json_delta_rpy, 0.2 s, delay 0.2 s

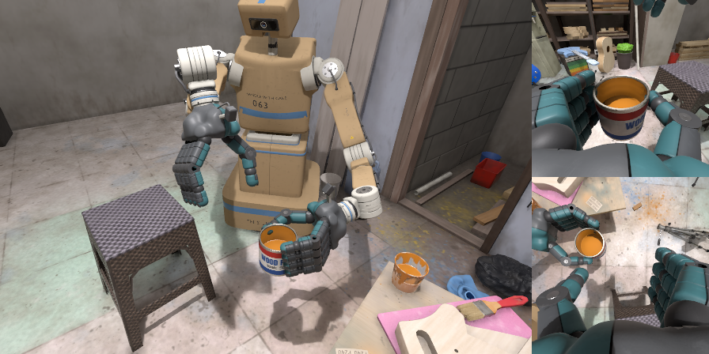R 844 5 336, 34 26 -90, 71 -70 6, 121, tips 0 -75 181, 43 72 184, 14 72 184, -14 72 184, -43 72 184. L 840 144 177, 57 -80 -19, -82 -58 -1, 89, tips 0 60 180, 43 -54 184, 14 -54 184, -14 -54 184, -43 -54 184. Camera 1368 196 697, -84 -15 -53, -18 98 1

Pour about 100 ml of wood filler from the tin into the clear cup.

{"right": {"position": {"x": 2.1, "y": -9.5, "z": 39.2}, "rotation": {"roll": -0.4, "pitch": -2.1, "yaw": 7.2}, "grip": 0.78}, "left": {"position": {"x": -12.1, "y": 46.4, "z": -0.5}, "rotation": {"roll": 0.3, "pitch": 0.2, "yaw": 2.3}, "grip": 0.47}}
